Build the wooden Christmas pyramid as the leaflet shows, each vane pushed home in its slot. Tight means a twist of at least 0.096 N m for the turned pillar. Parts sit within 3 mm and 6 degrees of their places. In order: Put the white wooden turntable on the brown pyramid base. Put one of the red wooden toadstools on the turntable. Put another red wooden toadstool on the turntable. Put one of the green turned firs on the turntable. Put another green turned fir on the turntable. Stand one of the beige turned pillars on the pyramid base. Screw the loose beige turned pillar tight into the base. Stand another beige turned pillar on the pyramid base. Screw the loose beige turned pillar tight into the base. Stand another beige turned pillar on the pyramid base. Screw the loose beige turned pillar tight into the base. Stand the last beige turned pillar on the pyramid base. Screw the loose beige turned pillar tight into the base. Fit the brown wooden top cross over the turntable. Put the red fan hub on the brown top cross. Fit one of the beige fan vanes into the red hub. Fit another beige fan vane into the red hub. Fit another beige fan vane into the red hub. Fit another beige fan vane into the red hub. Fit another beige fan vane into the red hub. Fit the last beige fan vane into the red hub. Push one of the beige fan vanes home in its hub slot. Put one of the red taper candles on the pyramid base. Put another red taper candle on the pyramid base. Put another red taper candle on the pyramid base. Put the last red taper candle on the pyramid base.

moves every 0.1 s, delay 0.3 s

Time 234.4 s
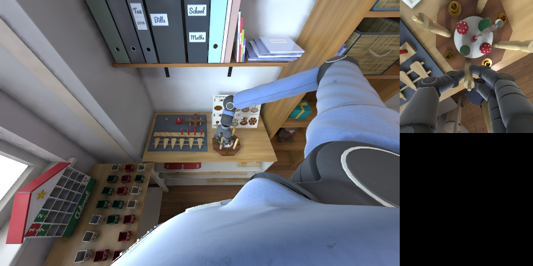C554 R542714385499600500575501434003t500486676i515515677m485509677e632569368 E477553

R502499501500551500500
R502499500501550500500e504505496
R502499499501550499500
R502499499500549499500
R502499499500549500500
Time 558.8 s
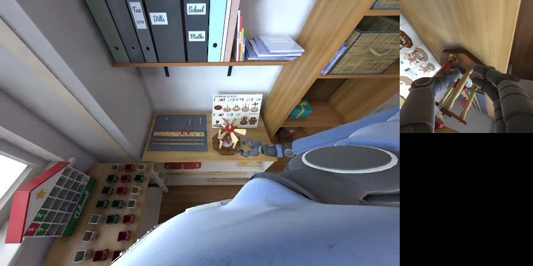C554 R581722376461574555468545416026t500475677i515523678m485524678e676568317 E477553

R434489488499498495500
R432491501499498494500
R433492510498498493500
R436492519497499494500
R440492526496499495500e464514540
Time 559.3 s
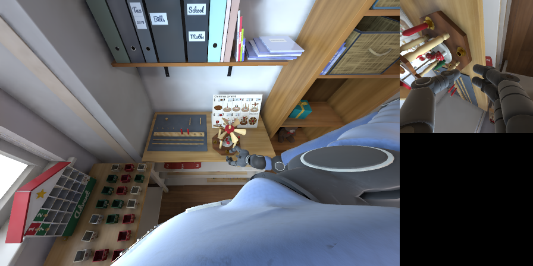C554 R553716359462574555473548417026t500475677i515523678m485524678e669580325 E477553

R445493531496499496500e462507542
R451492536495499497500e462502540
R455493539494499498500e462500538
R457496544493499500500e461499536
R458500549492498501500
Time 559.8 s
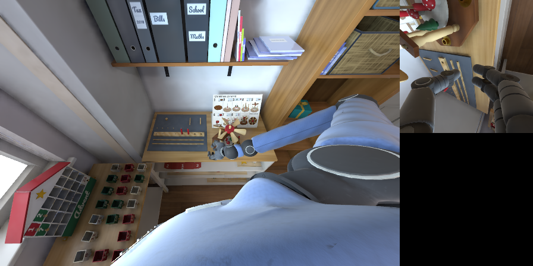C554 R521713370468580551479546414026t500475677i515523678m485524678e651593344 E477553

R461506552491497502500
R465512552491496503500
R470517548493496503500e471506518
R476520542495495504500e474507514
R481520534496495504500e478508510
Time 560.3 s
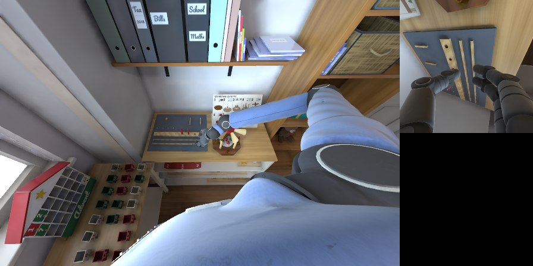C554 R498714394466585539482535408026t500475677i515523678m485524678e631594362 E477553

R486518527497496503500
R490515519498497503500
R493512513499498502500
R496506507500499501500
R498502503
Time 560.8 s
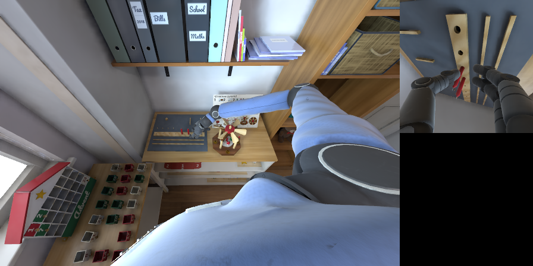C554 R486724414458587527488524404026t500475677i515523678m485524678e617598369 E477553

hold
hold
hold
hold
hold
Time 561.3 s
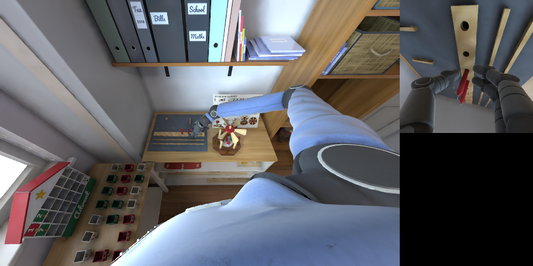C554 R484728419456586525489523403026t500475677i515523678m485524678e614600370 E477553

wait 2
R494500501
R489501504500499501500
R487501505
R490500504
R494499502
Rt500504500i500496500m500496500
R499498499t500505500i500495500m500495500
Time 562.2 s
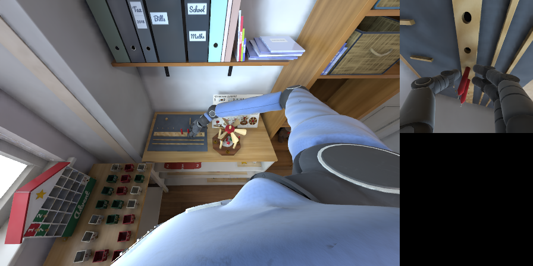C554 R481729421455586525490523403026t500475677i515523678m485524678e611601371 E477553

Rt500505500i500495500
Rt500505500i500495500m500495500
Rt500505500i500495500m500495500
Rt500505500i500495500m500495500
Rt500505500i500495500m500495500
